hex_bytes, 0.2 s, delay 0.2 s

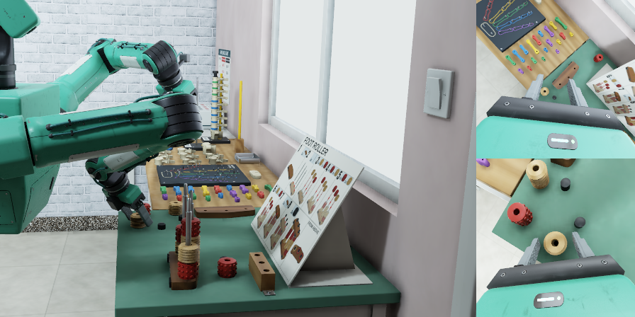R -259 499 1550, 36 83 42, 75 0 -66, 68. L -132 230 1682, 38 82 43, 75 0 -66, 51. Camera 523, 1 20 98, 100 -3 0

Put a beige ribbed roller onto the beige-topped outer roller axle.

8048008058008008006258007FF8008008008008A0
